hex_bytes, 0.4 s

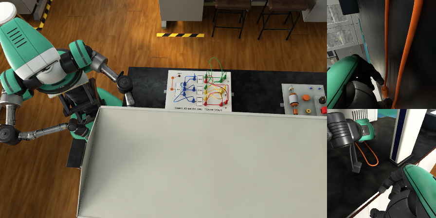R -446 1333 380, 48 85 22, 42 0 -91, 18, tips 15 23 124, 15 70 125, 6 44 74, -10 41 66, -21 39 60. L -169 1384 208, 80 54 -24, 29 0 96, 16, tips 15 -25 124, 15 -69 125, 6 -44 74, -10 -40 66, -21 -39 60. Base. Camera 1396, -8 92 39, 100 8 0

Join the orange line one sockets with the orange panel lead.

800800800800800800CDD8008008008008008008008008008008008008008008007F07DE86C800800800D4E800800800800800800800800800800800800800800800800800800
